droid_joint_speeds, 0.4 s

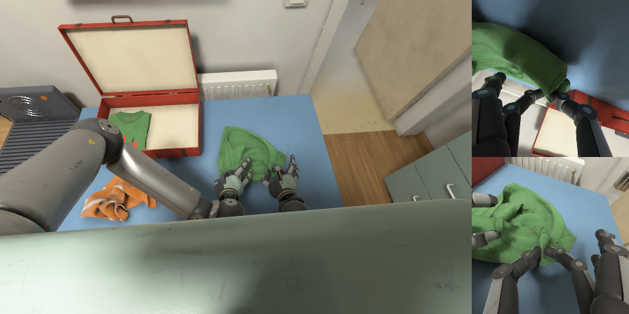R joints 11 44 -93 114 71 -42 99, 397 -172 75, 81 1 -59, 21 -94 26, 1, tips 0 -21 144, 23 78 145, 0 -3 144, -23 77 145. L joints 60 9 -139 107 39 -92 30, 396 -2 77, 74 -2 -67, -22 94 -26, 2, tips 0 6 144, 23 -78 145, 0 -14 147, -23 -89 140. Torso joints 809. Base. Head -5 64. Camera 115 -6 794, 44 -4 -90, -8 -100 0

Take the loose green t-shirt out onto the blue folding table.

[-0.09, 0.00, -0.05, -0.02, 0.00, -0.03, 0.04, 1.00, 0.000, 0.000, 0.000, 0.000, 0.000, 0.000, 0.000, 0.000, 0.000, 0.000, 0.000, 0.000, -0.15, 0.03, 0.02, 0.00, -0.01, 0.03, -0.01, 1.00, 0.000, 0.000, 0.000, 0.000, 0.000, 0.000, 0.000, 0.000, 0.000, 0.000, 0.000, 0.000, 0.000, 0.000, 0.000, 0.000, 0.00, 0.00]
